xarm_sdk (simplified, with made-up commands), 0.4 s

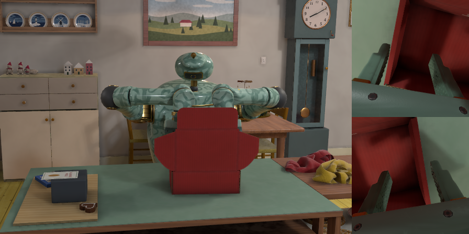R 578 -130 124, 17 -11 -98, -7 -99 10, 56. L 590 50 124, 18 7 -98, -8 -99 -8, 56. Base. Camera 2117 -384 545, -97 16 -18, 16 99 1
right.set_servo_cartesian([577.9, -130.0, 123.6, 174.4, -10.3, -2.9])
right.set_gripper_position(430)
left.set_servo_cartesian([589.7, 50.2, 123.9, -175.2, -10.0, -5.3])
left.set_gripper_position(434)
base.move(0.0, 0.0, 0.0)

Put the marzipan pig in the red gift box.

right.set_servo_cartesian([575.8, -140.9, 125.9, 174.7, -10.1, -5.2])
right.set_gripper_position(353)
left.set_servo_cartesian([590.2, 53.4, 131.9, -175.9, -10.5, -6.9])
base.move(-0.1, 0.1, 0.0)
